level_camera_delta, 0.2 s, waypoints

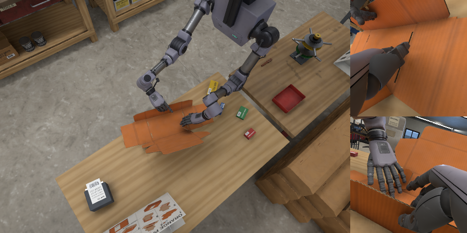R 10 1322 699, 50 85 -15, 40 -38 -83, 26, tips 15 35 125, 26 102 126, 5 51 126, -11 51 122, -29 52 110. L 208 1378 601, 9 97 -25, 95 -15 -26, 25, tips 56 -104 74, 30 -141 99, 5 -146 108, -20 -145 97, -45 -124 79. Base. Camera 2190, 4 90 43, 100 -5 0

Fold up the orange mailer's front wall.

R501500500500500500474t502527488i499487503m500491495r498521500l496520500 L529468479481506510502t500500501i500499499m500498498r500500500l501501503 B500500500
